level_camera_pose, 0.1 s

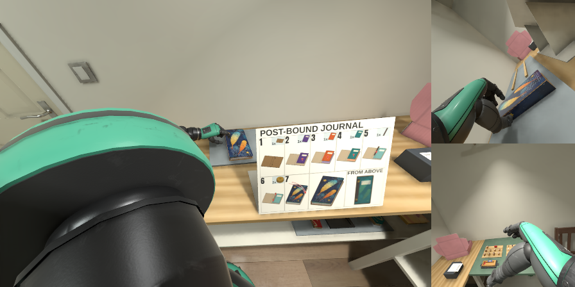R 513 -36 -268, 34 60 73, 94 -24 -24, 96, tips 15 -12 123, 21 106 124, 4 106 125, -13 107 122, -28 104 102. L 7 473 574, 56 77 31, -79 61 -7, 23, tips 15 -20 124, 15 -73 125, 6 -44 75, -10 -40 66, -21 -39 60. Base. Head 58 38. Camera 533, -5 65 75, 100 8 0
R628491183534560573594476476096t500500500i500500500m500500500r500500500l500500500 L502618393556577531421561493023t500500500i500500500m500500500r500500500l500500500 B500500500 E500500

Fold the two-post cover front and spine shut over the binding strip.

L498612393553579531418557493022 E499500
